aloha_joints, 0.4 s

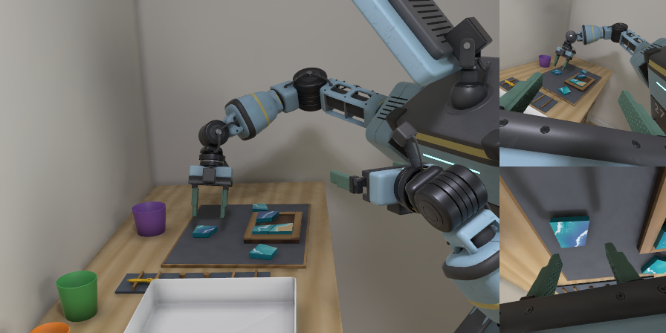R joints -18 116 31 84 -51 57 114, 557 -468 69, 22 31 -92, -90 43 -7, 63. L joints 71 32 -9 122 -67 71 -27, 432 111 299, 0 -100 -7, -100 0 -2, 110. Torso joints 338. Base. Camera 930 927 567, -32 -91 -25, -94 35 -5
[1.240, 0.566, -0.151, 2.122, -1.166, 1.234, -0.473, 1.00, -0.319, 2.026, 0.543, 1.463, -0.891, 0.986, 1.992, 0.57, 0.338, 0.000, 0.000, 0.000]

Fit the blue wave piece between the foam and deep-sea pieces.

[1.240, 0.566, -0.151, 2.122, -1.166, 1.234, -0.474, 1.00, -0.385, 2.053, 0.556, 1.371, -0.786, 0.967, 2.075, 0.57, 0.338, 0.000, 0.000, 0.000]
